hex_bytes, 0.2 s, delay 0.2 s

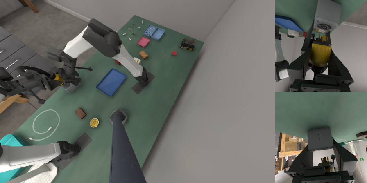R -452 587 301, -48 72 -50, 74 1 -68, 60. L -486 495 264, 47 50 73, -83 -2 55, 54. Camera 619, 0 93 36, 100 0 0

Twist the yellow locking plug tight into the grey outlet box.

8057FD7FC7FF80080955E8028048087FB8027F169D
